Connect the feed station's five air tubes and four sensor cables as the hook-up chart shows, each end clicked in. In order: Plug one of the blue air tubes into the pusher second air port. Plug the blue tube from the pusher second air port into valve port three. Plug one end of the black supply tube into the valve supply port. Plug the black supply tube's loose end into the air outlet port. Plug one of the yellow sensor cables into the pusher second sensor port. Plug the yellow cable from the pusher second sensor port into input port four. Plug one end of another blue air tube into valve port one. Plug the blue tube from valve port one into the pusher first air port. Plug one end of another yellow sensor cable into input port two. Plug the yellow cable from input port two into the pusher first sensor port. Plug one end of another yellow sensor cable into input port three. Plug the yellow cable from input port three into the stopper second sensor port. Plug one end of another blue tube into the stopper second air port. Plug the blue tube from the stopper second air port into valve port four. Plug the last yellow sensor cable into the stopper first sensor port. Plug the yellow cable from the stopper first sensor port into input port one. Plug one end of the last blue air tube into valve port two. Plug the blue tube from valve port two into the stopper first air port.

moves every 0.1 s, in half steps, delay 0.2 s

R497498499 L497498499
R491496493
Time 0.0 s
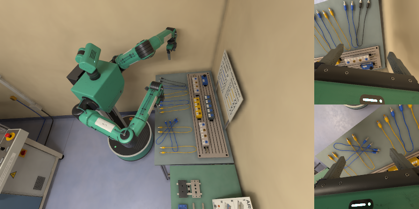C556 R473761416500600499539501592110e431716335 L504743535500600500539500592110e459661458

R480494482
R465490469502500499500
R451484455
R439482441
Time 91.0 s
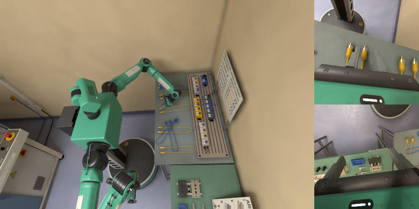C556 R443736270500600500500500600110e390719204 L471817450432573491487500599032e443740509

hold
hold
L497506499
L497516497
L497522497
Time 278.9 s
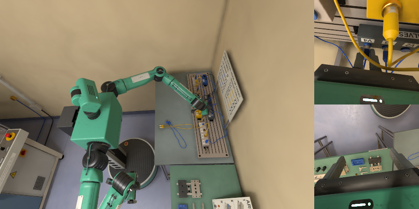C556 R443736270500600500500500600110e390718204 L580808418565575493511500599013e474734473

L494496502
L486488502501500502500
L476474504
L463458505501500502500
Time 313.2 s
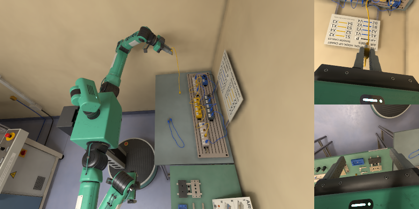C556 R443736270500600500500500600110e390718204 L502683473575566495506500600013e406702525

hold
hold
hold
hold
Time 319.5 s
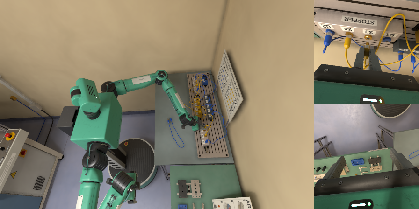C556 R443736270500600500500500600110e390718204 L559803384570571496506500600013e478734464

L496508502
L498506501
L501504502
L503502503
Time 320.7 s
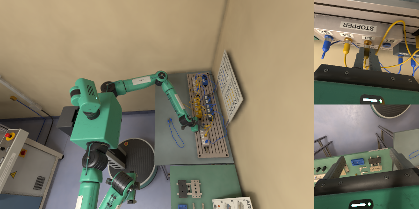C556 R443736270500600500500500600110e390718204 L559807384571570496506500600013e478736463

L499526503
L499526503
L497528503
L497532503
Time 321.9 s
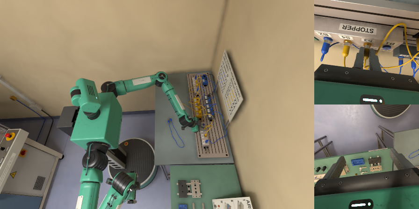C556 R443736270500600500500500600110e390719204 L559808384572570495506500600013e477739463

L496496502
hold
L496500502
hold
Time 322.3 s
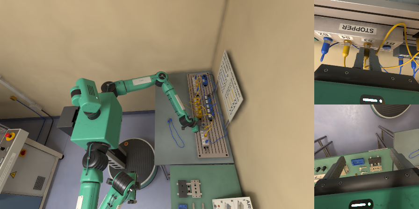C556 R444736270500600500500500600110e390719204 L559808384571570496506500600013e477738463

hold
hold
L496500502501500502519
hold
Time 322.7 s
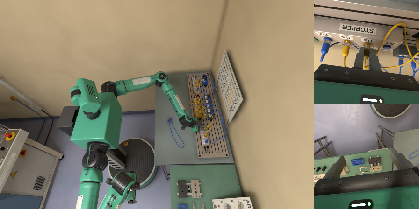C556 R443736270500600500500500600110e390719204 L559808384571570496506500600013e477738463

hold
hold
L497496503
L488486503
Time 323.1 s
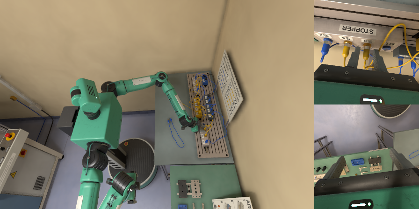C556 R443736270500600500500500600110e390719204 L559808384571571496506499600032e477738463

L477474503498500501500
L466458506499500503500e497472519
L453448506500500506500
L442434507502500510500
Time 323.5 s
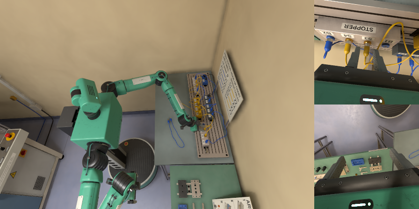C556 R443736270500600500500500600110e390719204 L556805384570571495506500600032e477737465

L437426511502500516500
L438428523501504523500e487444536
L442440537501508530500e482444544
L452462552503512533500
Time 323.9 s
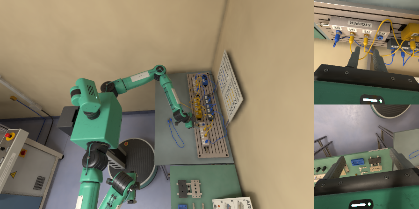C556 R443736270500600500500500600110e390718204 L544791386564577496507499600032e475728471

L464482560506516534500
L473496565506516534500
L476502568505516533500
L476506568507518532500
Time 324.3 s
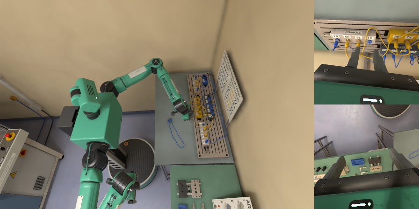C556 R443736270500600500500500600110e390718204 L535784396544590493517499599032e470719481

L476504568509518531500
L476502568509518533500e490490513
L476502568511518532500
L476502568512516530500
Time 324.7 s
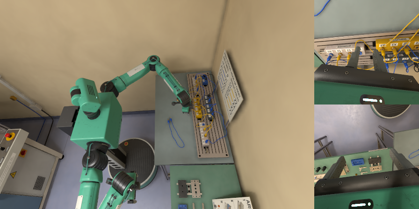C556 R443736270500600500500500600110e390718204 L531785411521598494530500595032e466718488

L476506566512516530500
L476506566515518531500
L476508568515518531500
L477512566516518528500
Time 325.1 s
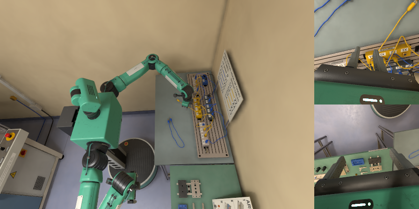C556 R443736270500600500500500600110e390718204 L526786425498600501542500591032e464717491

L476518566518516527500e507500491
L476526566518516527500e510500487
L476530568518518527500
L476536566520518527500
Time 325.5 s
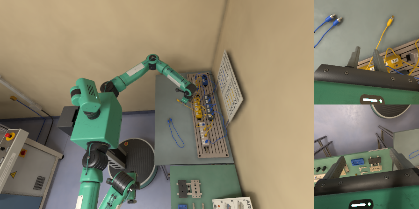C556 R443736270500600500500500600110e390719204 L521790440476596516555500584032e464717490

L476538566521518526500
L476538568521518526500
L477540566521518524500
L478544563522518521500
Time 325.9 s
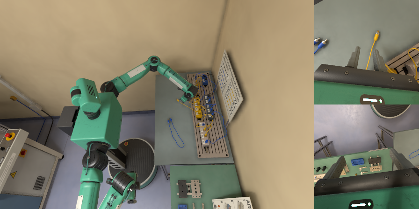C556 R443736270500600500500500600110e390719204 L516799455461586533565501576032e466721488

L479548559521516519500e515524479
L482552546517512515500e513526479
L489552531513508510500e512526478
L492544516507506506500e508528484
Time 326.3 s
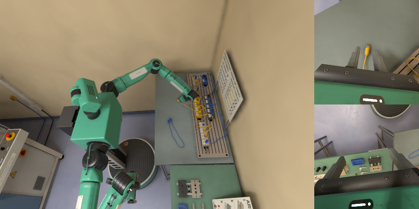C556 R443736270500600500500500600110e390718204 L512809466454574549574501568032e468726485

L495528509e506520489
L495514504
hold
L498500501
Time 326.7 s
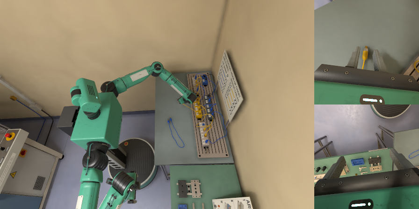C556 R443736270500600500500500600110e390718204 L511816469453571553575501566032e469730483

hold
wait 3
L499500498
hold
hold
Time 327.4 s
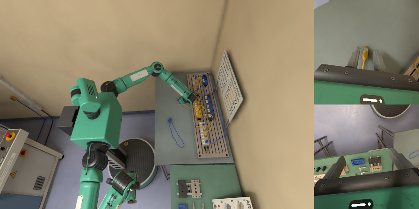C556 R443736270500600500500500600110e390718204 L511816469453571553575501566032e469730483

hold
L497508503
L495520504
L495524504
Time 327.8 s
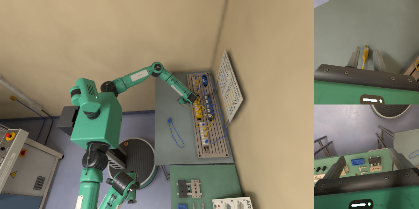C556 R443736270500600500500500600110e390718204 L512817468453571553575501566032e469730482

L497524503
L498520501
L498518501
L496510502
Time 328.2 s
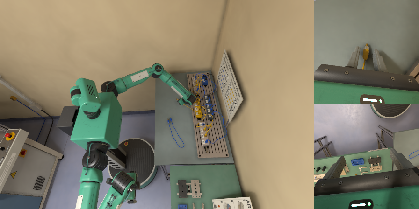C556 R443736270500600500500500600110e390718204 L511822469453571553575501566032e469733481

hold
hold
L498498501502500499468
hold
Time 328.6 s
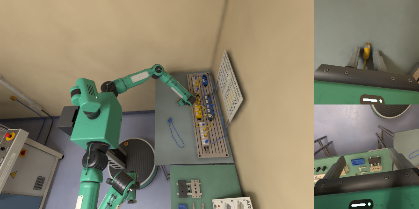C556 R443736270500600500500500600110e390718204 L511824469453571553575501566032e469734481

L498500501500500500500
hold
L499496503
L500484500497500499500
L501468497497498497500
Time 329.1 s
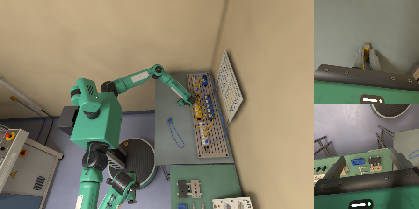C556 R443736270500600500500500600110e390718204 L511824469453571553575500566013e470734481

L502448495492494492500
L505436491488490488500e487458527
L510436487482488483500
L512444482478486479500
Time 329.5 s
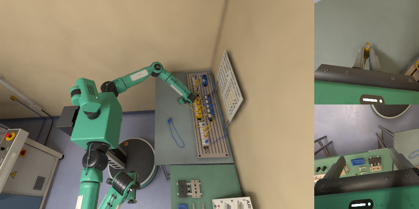C556 R443736270500600500500500600110e390718204 L512816468455575549573500568013e468731484

L514448481477482477500
L514452481477482475500
L516456481479482474500
L517460478479484474500
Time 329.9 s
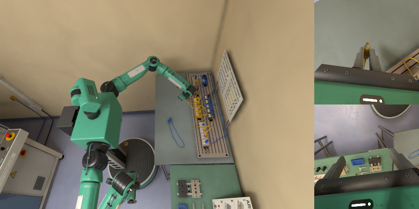C556 R443736270500600500500500600110e390719204 L515804464463587532565500576013e463723492

L518468475480484472500
L520476475480482472500
L523482471481482471500e480494519
L523486471481484471500
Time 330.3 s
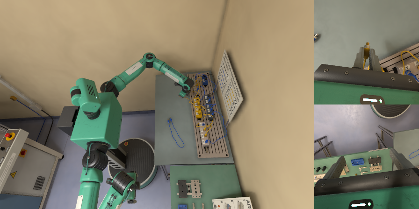C556 R443736270500600500500500600110e390718204 L519797459479597514555500583013e456720500

L524488469483484470500
L525488470483484470500
L524490469485484469500
L522490469486482467500
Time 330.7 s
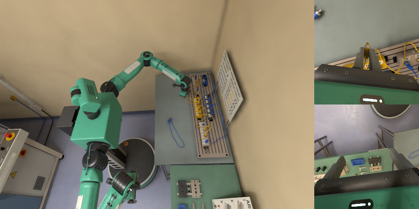C556 R443736270500600500500500600110e390719204 L525794453499600500544500590013e451719504

L522490469486482467500
L524488469487484469500
L524488469489484468500
L525490470491484467500e493504505
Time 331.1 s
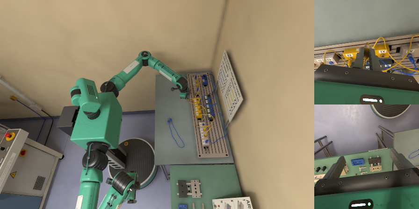C556 R443736270500600500500500600110e390719204 L530792446523597492532500595013e447721508

L527492476493484466500e496504502
L531492487493484466500
L543502515493484466500
L557510544493484468500
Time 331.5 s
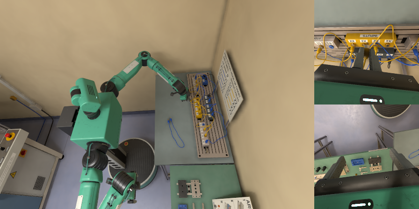C556 R443736270500600500500500600110e390718204 L536790440546588491521499598013e445722509

L562520565496486474500
L559528575497490477500
L546536565499492483500e499524498
L533540549501494487500e503518497
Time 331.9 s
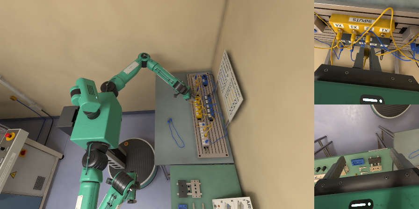C556 R443736270500600500500500600110e390718204 L550794452566575494509500600013e443729510

L519536529501496491500e508520492
L509528516
L503512507
L499504503
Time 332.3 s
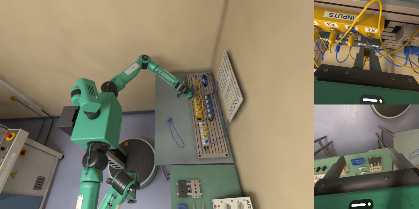C556 R443736270500600500500500600110e390718204 L555802459571570496506500600013e443732510

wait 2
L496500502
L494504502498500496500
L492506501
L492508501497500497500
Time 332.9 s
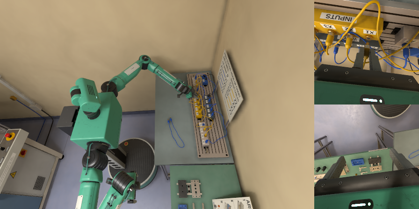C556 R443736270500600500500500600110e390718204 L555803460571570496506500600013e442733510

L494506500
L496506502
L498504501
L503504501
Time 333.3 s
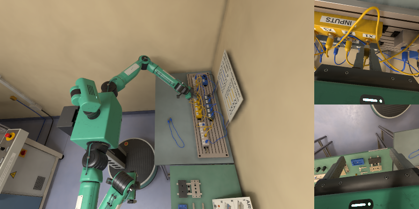C556 R443736270500600500500500600110e390718204 L554805460572569495506502600013e441734510

L504502500
L502504499
L500506500
L500510500
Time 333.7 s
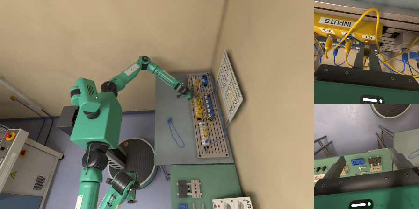C556 R443736270500600500500500600110e390718204 L555806460572569495506502600013e442735510

L500512500
L500516500
L500520500501500502500
L500522500
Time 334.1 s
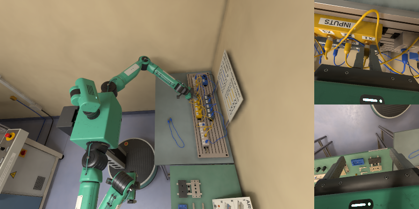C556 R443736270500600500500500600110e390718204 L555806460573568495506501600013e442736510

L500526500
L500528500
L498526501
L496532500
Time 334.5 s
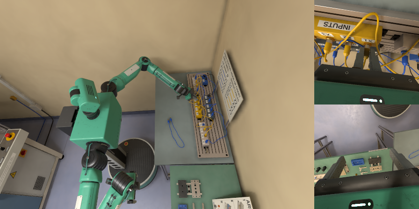C556 R443736270500600500500500600110e390718204 L555808460573568495506501600014e442737510

L496536500
L501502502500500500500
L498500501500500504500
hold
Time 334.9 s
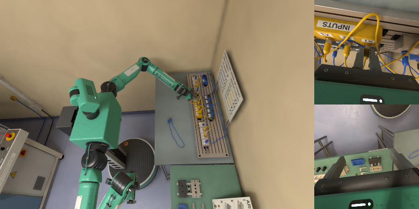C556 R443736270500600500500500600110e390718204 L555808460575566495506501600014e442738510

hold
hold
hold
L496496500500500504500
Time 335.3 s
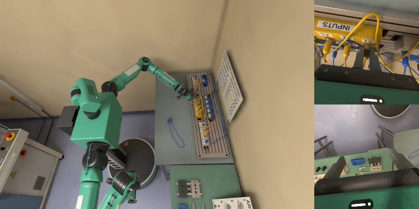C556 R443736270500600500500500600110e390718204 L555808460573568495506501600013e442737510

L496494500
L496496500
L496498500
hold
